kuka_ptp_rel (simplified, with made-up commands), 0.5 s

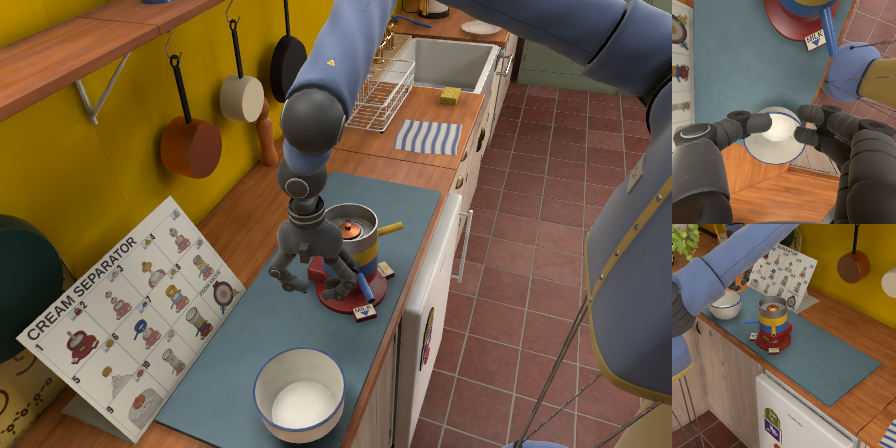R joints 111 8 -110 108 -68 15 0, 644 120 1138, 0 -1 -100, -99 -15 1, 27, tips 0 -26 159, 15 24 160, -15 24 160. Torso joints 845. Base. Camera 382 686 1819, 27 -72 -64, -95 -31 -5

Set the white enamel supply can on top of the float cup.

PTP_REL {A1 -3.69, A2 -10.58, A3 0.31, A4 -9.84, A5 0.27, A6 -0.42, A7 1.36}
